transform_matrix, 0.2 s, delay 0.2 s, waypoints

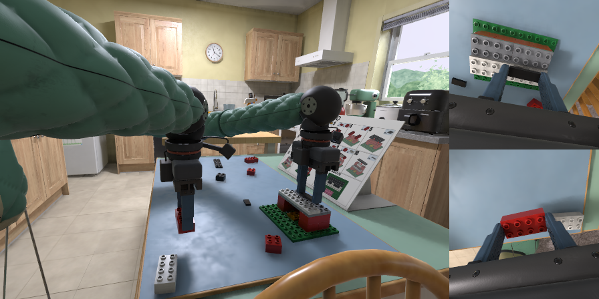R 640 34 81, 0 0 -100, 42 -91 0, 63. L 911 161 93, 0 0 -100, 42 -91 0, 47. Camera 761 -355 309, -11 97 -22, 99 12 3
right matrix: 0.906 0.422 -0.001 0.640 0.422 -0.906 0.002 0.034 0.000 -0.002 -1.000 0.081; gripper: 0.063
left matrix: 0.906 0.423 0.001 0.911 0.423 -0.906 -0.001 0.161 0.001 0.001 -1.000 0.093; gripper: 0.047

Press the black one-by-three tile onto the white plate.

right matrix: 0.907 0.422 -0.001 0.640 0.422 -0.907 0.002 0.033 0.000 -0.002 -1.000 0.081; gripper: 0.053
left matrix: 0.907 0.422 0.002 0.908 0.422 -0.907 -0.001 0.159 0.002 0.002 -1.000 0.085; gripper: 0.037
